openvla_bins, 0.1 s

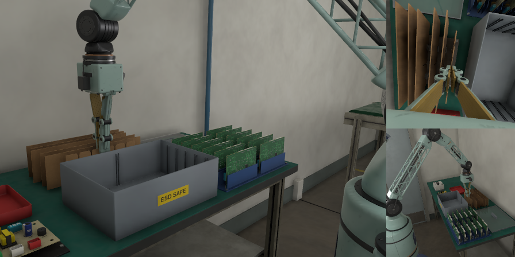R -269 48 1020, -2 97 24, 72 18 -67, 2. Base. Camera 1160, 2 -97 -24

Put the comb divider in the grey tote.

128 123 127 128 128 128 0 128 128 128
